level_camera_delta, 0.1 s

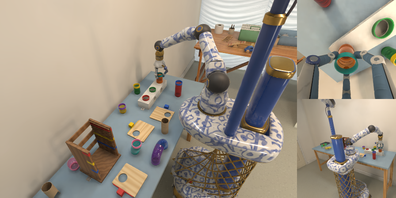R 50 784 1200, -1 100 0, -100 -1 5, 45, tips 0 -31 146, 25 15 146, -27 15 146. Base. Camera 903, -3 65 76, 100 5 0

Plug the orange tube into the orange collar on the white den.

R500507500500500500484t500529486i466480478m534479478 B500500500
